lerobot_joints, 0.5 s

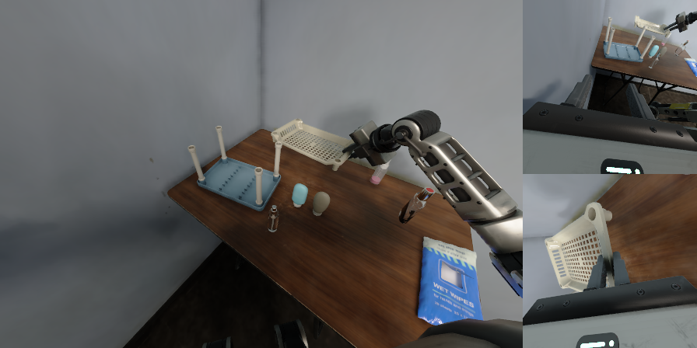R joints 18 52 -4 108 -131 76 78, 517 -382 166, 64 4 -76, -66 -47 -58, 13. L joints 44 120 -75 103 7 60 68, 324 447 262, 62 -69 -38, -74 -67 0, 60. Torso joints 377. Base. Head -11 43. Camera 121 -16 505, 71 -14 -69, -19 -98 0
{"right_j1.pos": 17.9, "right_j2.pos": 52.1, "right_j3.pos": -3.7, "right_j4.pos": 107.8, "right_j5.pos": -131.2, "right_j6.pos": 75.9, "right_j7.pos": 77.8, "right_grip.pos": 12, "left_j1.pos": 43.8, "left_j2.pos": 120.0, "left_j3.pos": -75.4, "left_j4.pos": 102.8, "left_j5.pos": 7.4, "left_j6.pos": 59.6, "left_j7.pos": 67.7, "left_grip.pos": 54, "t1.pos": 377.4, "forward.pos": 0.0, "left.pos": 0.0, "turn_left.pos": 0.0, "pan.pos": -10.9, "tilt.pos": 43.5}

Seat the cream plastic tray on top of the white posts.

{"right_j1.pos": 33.5, "right_j2.pos": 48.5, "right_j3.pos": -11.9, "right_j4.pos": 112.7, "right_j5.pos": -129.9, "right_j6.pos": 88.1, "right_j7.pos": 83.1, "right_grip.pos": 0, "left_j1.pos": 43.8, "left_j2.pos": 120.0, "left_j3.pos": -75.4, "left_j4.pos": 102.8, "left_j5.pos": 7.4, "left_j6.pos": 59.6, "left_j7.pos": 67.6, "left_grip.pos": 54, "t1.pos": 377.4, "forward.pos": 0.0, "left.pos": 0.0, "turn_left.pos": 0.0, "pan.pos": -10.8, "tilt.pos": 43.5}
